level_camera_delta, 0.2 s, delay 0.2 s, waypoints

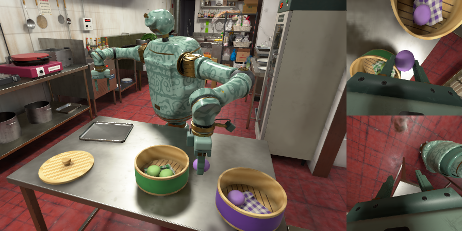R -455 411 1301, 0 100 -1, 94 0 34, 60. L 90 416 532, 0 100 1, -6 1 -100, 46. Base. Camera 554, 1 42 91, 100 -1 0

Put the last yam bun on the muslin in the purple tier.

R503499497500500500500 L502502498500500500499 B492570561
